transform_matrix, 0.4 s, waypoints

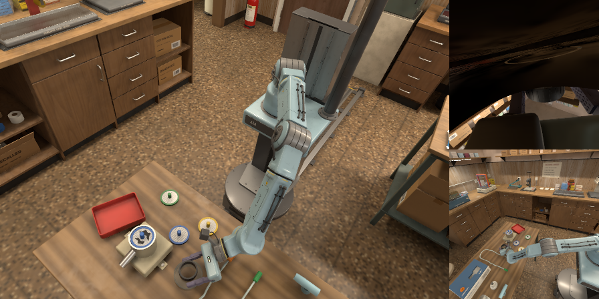R 808 138 841, 77 -57 -30, 59 80 1, 60. Base. Camera 1064 380 1706, -58 -37 -72, -61 79 9
matrix: -0.238 0.594 0.768 0.808 0.185 0.804 -0.565 0.138 -0.954 0.007 -0.301 0.841; gripper: 0.060
base: 0.000 0.000 0.000

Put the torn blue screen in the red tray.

matrix: -0.247 0.595 0.765 0.803 0.189 0.804 -0.564 0.137 -0.950 0.006 -0.311 0.847; gripper: 0.072
